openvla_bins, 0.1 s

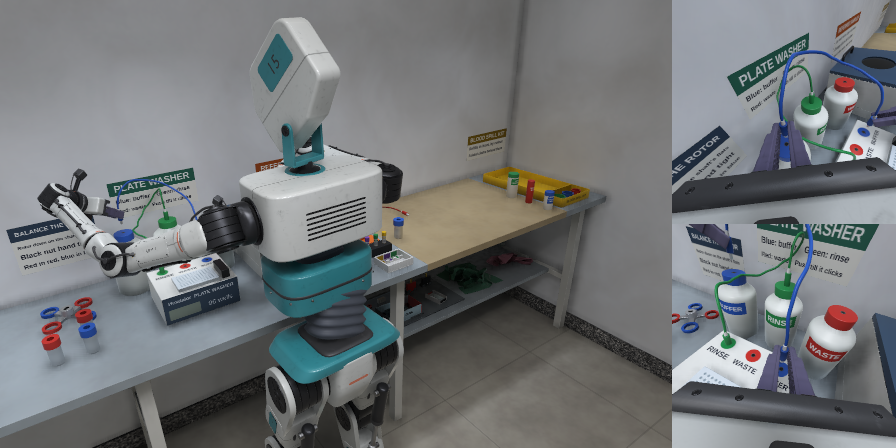R -439 59 1592, -64 31 70, 61 -34 71, 14. L -713 -31 1544, 22 16 96, 97 6 -23, 14. Base. Camera 857, -4 -91 -41

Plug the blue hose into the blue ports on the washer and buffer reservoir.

128 134 130 128 128 128 0 128 134 131 128 128 128 0 128 128 128
